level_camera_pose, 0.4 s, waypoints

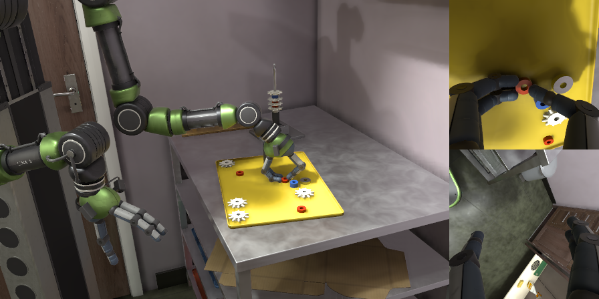R -227 531 771, 54 82 -18, 78 -57 -26, 126, tips 0 -75 146, 12 74 147, -12 74 147. L 138 630 1204, 14 99 -5, 94 -15 -31, 13, tips 0 15 126, 12 -16 129, -12 -15 128. Base. Camera 1435, -3 39 92, 100 7 0
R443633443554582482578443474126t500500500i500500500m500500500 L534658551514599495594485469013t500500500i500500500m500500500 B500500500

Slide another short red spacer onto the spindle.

R443633443554582482579443475126 L534656551514599494594485469000t500494499i500505498m500503499
